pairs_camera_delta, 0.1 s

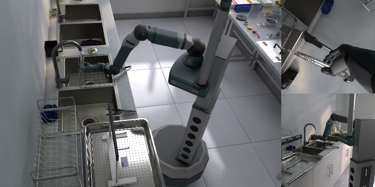R -404 -206 1877, -73 -45 52, -67 34 -66, 17, tips 15 29 125, 25 59 126, 6 63 125. Base. Camera 1376, 7 -70 -71

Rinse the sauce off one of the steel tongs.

position x=+17 y=+14 z=-9 rotation rx=+1.2 ry=+1.0 rz=-2.3 grip=-15 thumb thumb_x=+1 thumb_y=+3 thumb_z=-1 index index_x=-1 index_y=-3 index_z=-1 middle middle_x=+0 middle_y=-1 middle_z=+1 | base forward=+0 left=+0 turn_left=+0.0
